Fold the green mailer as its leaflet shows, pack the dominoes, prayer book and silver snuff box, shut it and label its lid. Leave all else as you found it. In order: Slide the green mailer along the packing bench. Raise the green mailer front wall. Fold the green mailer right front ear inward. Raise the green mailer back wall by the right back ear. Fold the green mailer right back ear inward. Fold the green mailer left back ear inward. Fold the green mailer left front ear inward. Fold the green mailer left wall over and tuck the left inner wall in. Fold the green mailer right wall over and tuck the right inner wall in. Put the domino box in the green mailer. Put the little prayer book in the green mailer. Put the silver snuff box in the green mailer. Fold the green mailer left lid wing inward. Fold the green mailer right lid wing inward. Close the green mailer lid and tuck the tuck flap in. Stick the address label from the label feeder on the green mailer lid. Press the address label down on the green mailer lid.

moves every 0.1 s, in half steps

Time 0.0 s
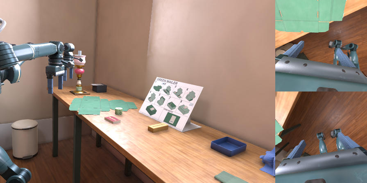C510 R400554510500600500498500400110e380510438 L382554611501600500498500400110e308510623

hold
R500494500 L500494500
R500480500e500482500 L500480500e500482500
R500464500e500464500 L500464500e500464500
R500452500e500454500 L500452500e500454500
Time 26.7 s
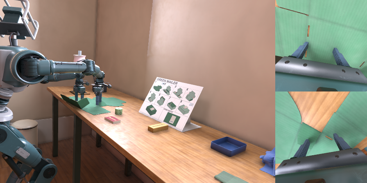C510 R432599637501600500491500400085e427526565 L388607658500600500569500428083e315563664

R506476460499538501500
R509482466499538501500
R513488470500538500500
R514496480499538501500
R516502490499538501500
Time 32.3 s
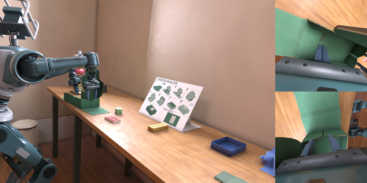C510 R421590625502600502427503432050e433515553 L381595672530594486574467442001e293564670

L478484549483482474500e435502505
L484490552483482474500
L489494555482482473500
L492498558482482473500
L495498561483482474500
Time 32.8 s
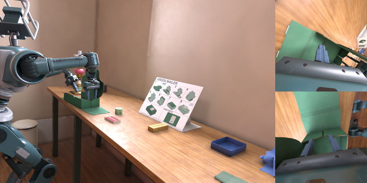C510 R421590625502600502427503432050e433515553 L376591686556581479571441461000e279566670

L501500561483482474500
L509502564483482474500
L532506558489488483500
L552512545
L562524509
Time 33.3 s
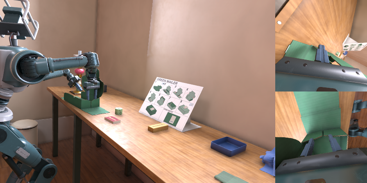C510 R421590625502600502427503432050e433515553 L381592701571567478563426476000e283568669

L557536478
L543536467
L527528468
L502518473504502501500
L480512477507504502500
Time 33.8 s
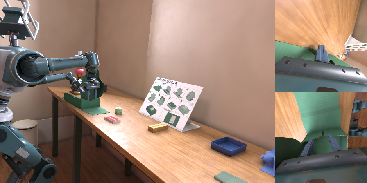C510 R421590625502600502427503432050e433515553 L389599694570568479563427474000e288572666

L464508471514510503500
L460510456520516506500
L468510444524518507500
L481510440525518512500
L498508443525518514500
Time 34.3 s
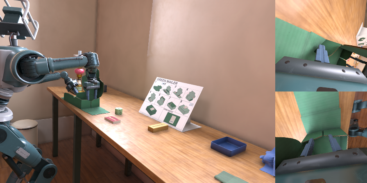C510 R421590625502600502427503432050e433515553 L381600681563576485563439452000e277573666

L512506446525518517500
L525504451524514522500
L533502457521508524500
L544504457525502517500
L553506468531494506500
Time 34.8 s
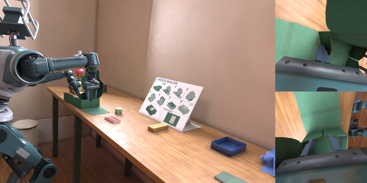C510 R421590625502600502427503432050e433515553 L387601670548587497567461436000e289571667

L553502485533492499500e550500494
L552500494533494496500
L545500503527496496500
L534500506520496497500
L520502506
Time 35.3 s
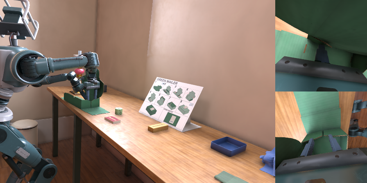C510 R421590625502600502427503432050e433515553 L399600669549584524570478432000e300571665

hold
hold
hold
L493504504493502501500
L479504504484502501500
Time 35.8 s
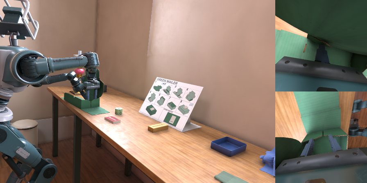C510 R421590625502600502427503432050e433515553 L399600668549585521569476432000e300571665

L459504504475504502500
L449504505467506504500
L446504516463508502500
L447504529465508501500
L444504543476506510500
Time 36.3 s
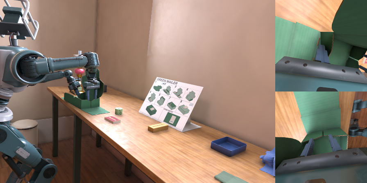C510 R421590625502600502427503432050e433515553 L386601671549587496566460437000e287570667

L437500553487508524500
L422484543494510534500
L409468524495510535500
L404462510497508537500
L404464502497508534500
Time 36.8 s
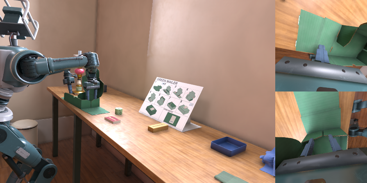C510 R421590625502600502427503432050e433515553 L362594680521597485571475434000e281562672

L415478479497506523500
L427492459e438484499
L446506447
L467516443
L504528443
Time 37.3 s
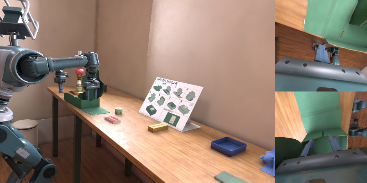C510 R421590625502600502427503432050e433515553 L347593668514598485571479433000e268558672

L535536452
L551530484
L554520515
L558508533
L566504533
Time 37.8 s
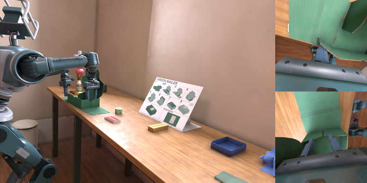C510 R421590625502600502427503432050e433515553 L361599667514598484571479433000e279563671

L572502516
L575502497503500500500
L568502473
L556502454
L539502437
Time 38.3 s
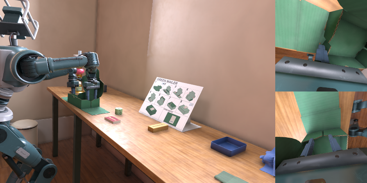C510 R421590625502600502427503432049e433515553 L377599662513598485571480433000e297564670

L524502430
L505502439
L496502456
L495502477
L499504501
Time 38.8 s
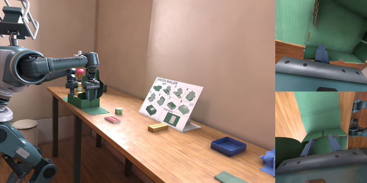C510 R421590625502600502427503432049e433515553 L378598650514598485571480433000e300567667

L501504544
L499504582
L475502592
L452502580
L461502549
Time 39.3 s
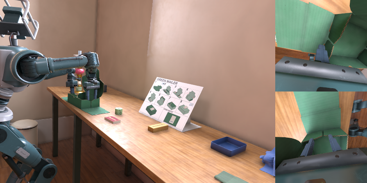C510 R421590625502600502427503432049e433515553 L371599668514598485571480433000e293564670

L486502520
hold
hold
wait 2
L504504501
hold
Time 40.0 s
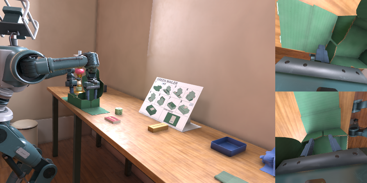C510 R421590625502600502427503432049e433515553 L371599669514598485571480433000e291564671

L504504501
hold
hold
L491502517503502503500
L481500535506504506500
L471500559510506510500
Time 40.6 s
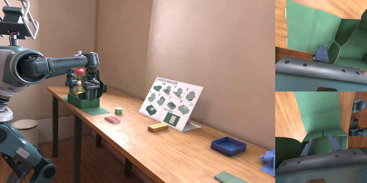C510 R421590625502600502427503432049e433515553 L368599674511599488570483431000e290563671

L462500573514508511500e484472515
L457502581515508513500
L455504583515508513500
L459512576513506510500
L465520567
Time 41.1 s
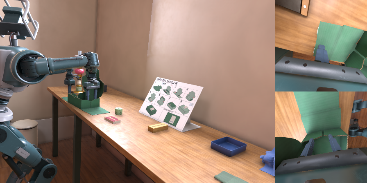C510 R421590625502600502427503432049e433515553 L357599692501600499567499425000e286557674

L472526555
L481524541501500501500
L491514523
hold
hold
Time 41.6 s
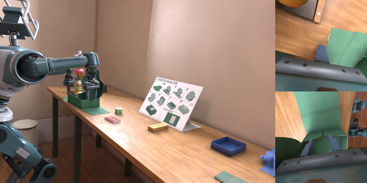C510 R421590625502600502427503432049e433515553 L352603701500600500566500425000e283557674

hold
L500512500
L497522500
L496526501
L499524501
L504516496
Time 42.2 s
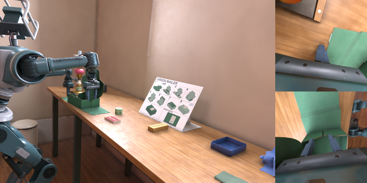C510 R421590625502600502427503432049e433515553 L352607701500600500566500425000e282558674

L510512490
L513512487
L516512485
L514508486
L511504489
